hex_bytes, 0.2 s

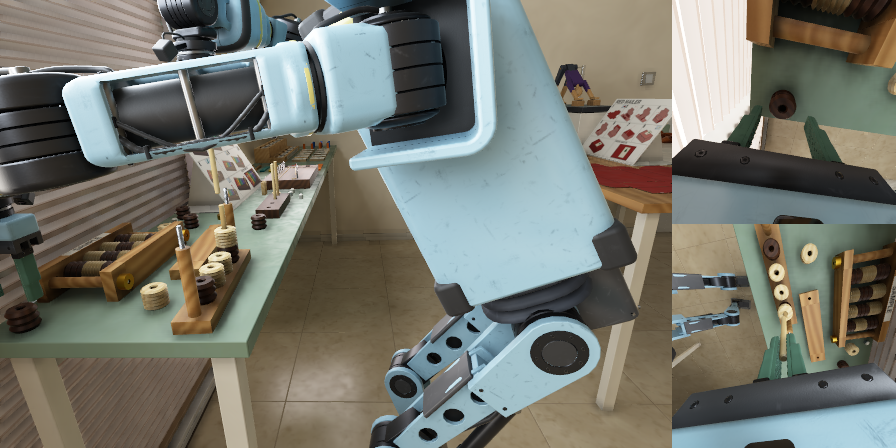R -233 51 695, 0 100 1, -100 0 -1, 9. L -515 262 520, 0 100 0, 99 0 -12, 60. Base. Camera 1109, -1 32 95, 100 5 0

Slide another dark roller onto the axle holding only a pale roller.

96A80B9D7800800800FFF7F7802807800800800742800800800
